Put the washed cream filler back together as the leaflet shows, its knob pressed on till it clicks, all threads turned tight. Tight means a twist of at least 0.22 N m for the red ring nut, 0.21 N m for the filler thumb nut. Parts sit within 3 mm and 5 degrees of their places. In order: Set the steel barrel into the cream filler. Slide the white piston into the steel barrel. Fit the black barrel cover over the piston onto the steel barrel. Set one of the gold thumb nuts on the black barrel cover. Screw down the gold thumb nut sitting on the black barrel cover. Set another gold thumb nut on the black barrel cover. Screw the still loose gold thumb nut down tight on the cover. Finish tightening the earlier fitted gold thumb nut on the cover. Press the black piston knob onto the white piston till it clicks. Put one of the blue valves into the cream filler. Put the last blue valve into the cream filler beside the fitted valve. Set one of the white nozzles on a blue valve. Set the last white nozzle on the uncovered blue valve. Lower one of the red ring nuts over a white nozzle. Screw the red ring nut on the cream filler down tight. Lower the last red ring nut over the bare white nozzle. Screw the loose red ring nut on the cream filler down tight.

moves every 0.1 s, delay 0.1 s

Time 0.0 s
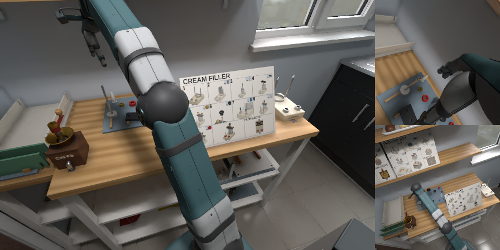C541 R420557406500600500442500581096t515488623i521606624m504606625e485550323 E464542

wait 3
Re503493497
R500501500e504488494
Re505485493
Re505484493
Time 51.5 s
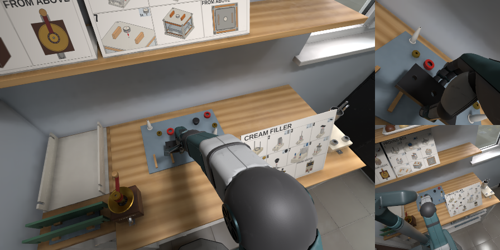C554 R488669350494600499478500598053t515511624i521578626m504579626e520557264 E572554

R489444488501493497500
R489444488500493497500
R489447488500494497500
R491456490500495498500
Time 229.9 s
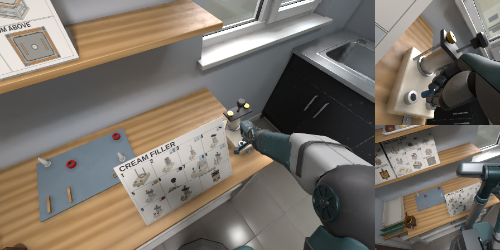C554 R562668358522597512488491599004t515535625i522557626m504552624e548555263 E572554

hold
Rt504509498
hold
hold
R500500500
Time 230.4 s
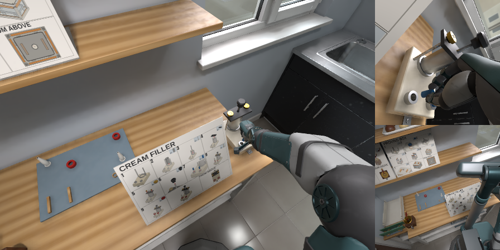C554 R562668358522597512488491599005t516535625i522557626m504552624e548555264 E572554

hold
hold
R500510501
R500520501500499499500
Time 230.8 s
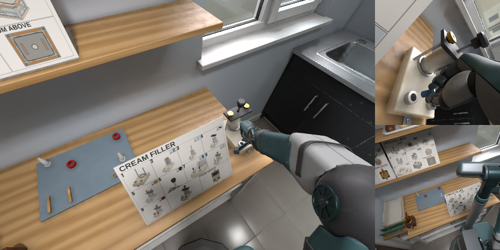C554 R562668358523597512488491599005t516535625i522557626m504552624e548555264 E572554

R500522501
R500517500
R500513499
R500512499
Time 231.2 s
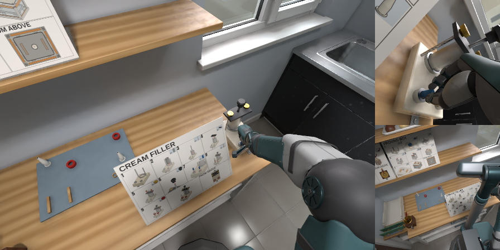C554 R562676358523597512487491599005t516535625i522557626m504552624e549559268 E572554

R500508500
hold
hold
Rt502508498i499493498
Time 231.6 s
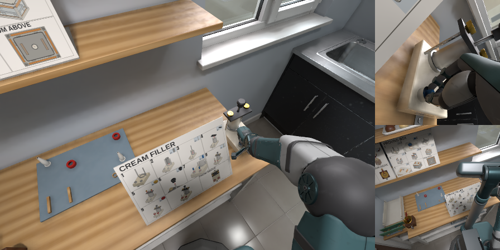C554 R562679358523597512487491599005t516535625i522557626m504552624e549561269 E572554

Rt501502499i499498499
Rt500499500i500501500m500501500
Rt500496500i500503500m500504500
Rt500495500i500505500m500506500
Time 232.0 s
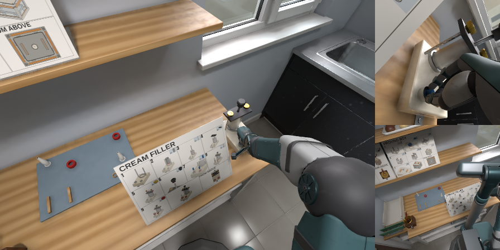C554 R562679358523597512487491599007t516533625i522558627m504553624e549561269 E572554

Rt500484499i500515499m500516500
Rt500488499
Rt500493499i499509499m500513501
hold
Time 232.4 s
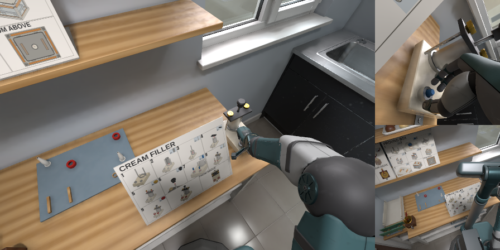C554 R562679358523597512487491599034t516521624i522572626m504568624e549561269 E572554

hold
hold
hold
R500498500
R500488500
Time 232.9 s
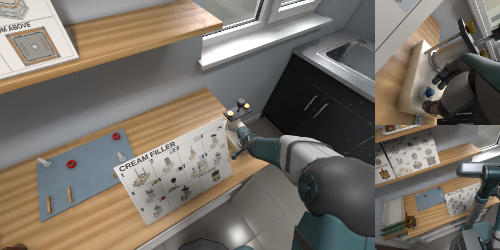C554 R562679358523597512487491599037t516521624i521572625m504572625e549561269 E572554

R500476500
R500462501
R501454504499501501500
R502450508499502502500
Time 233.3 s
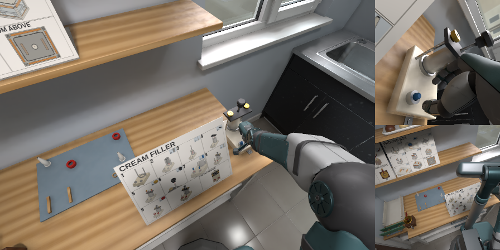C554 R562668359523597512487491599037t516521624i521572625m504572625e548556265 E572554

R503450511499503503500
R504451516499505504500t499500500
R504454521498506506500
R506458528497508507500
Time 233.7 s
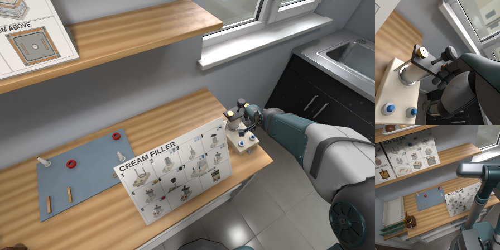C554 R563647364519598510493492599037t515521624i521572625m504572625e547550258 E572554

R507463534497510509500
R509470539497512510500
R509477541497512510500
R508486534497510508500
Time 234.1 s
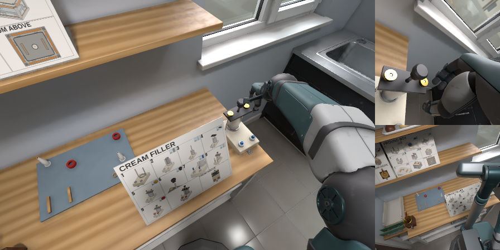C554 R565633378507600503509497600037t515521624i521572625m504572625e549554263 E572554

R505492524498507505500
R503495512500504503500
hold
hold
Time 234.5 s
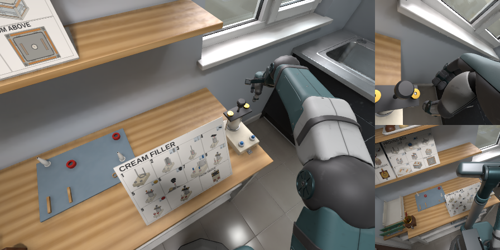C554 R567630387500600499518501598037t515521624i521572625m504572625e551564271 E572554

hold
R500500500
B496500501
B488500503
B478500506
